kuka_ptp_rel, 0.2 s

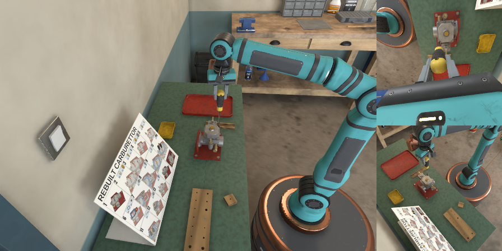R joints -3 -7 89 0 98 69, 575 30 287, 0 0 -100, 91 42 0, 31. Camera 338 846 871, 33 -67 -66, -91 -41 -4

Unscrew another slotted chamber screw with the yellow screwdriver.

PTP_REL {A1 -0.07, A2 0.03, A3 -0.03, A4 -0.06, A5 -0.05, A6 -16.58}
GRIP(21.6)
